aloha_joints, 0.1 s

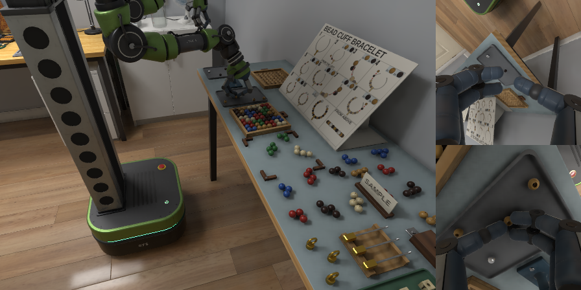R joints -20 2 87 -34 -67 -118, 503 -126 811, -2 2 -100, -82 57 2, 2, tips 0 -10 129, 12 11 131, -12 7 130. L joints 29 3 109 12 -88 -155, 474 343 961, 0 -50 -87, 71 61 -35, 13, tips 0 15 130, 12 -15 131, -12 -14 131. Torso joints 716. Base. Camera 190 -990 1308, 20 75 -63, 97 -26 0
[0.506, 0.059, 1.900, 0.212, -1.535, -2.697, 0.10, 0.000, 0.015, 0.130, 0.012, -0.015, 0.131, -0.012, -0.014, 0.131, -0.344, 0.029, 1.513, -0.586, -1.172, -2.054, 0.02, 0.000, -0.010, 0.129, 0.012, 0.011, 0.131, -0.012, 0.007, 0.130, 0.716, 0.000, 0.000, 0.000]

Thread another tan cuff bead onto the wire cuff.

[0.506, 0.059, 1.901, 0.212, -1.534, -2.697, 0.10, 0.000, 0.015, 0.130, 0.012, -0.015, 0.131, -0.012, -0.014, 0.131, -0.320, 0.025, 1.608, -0.495, -1.222, -2.120, 0.00, 0.000, -0.009, 0.129, 0.012, 0.008, 0.130, -0.012, 0.007, 0.130, 0.716, 0.000, 0.000, 0.000]
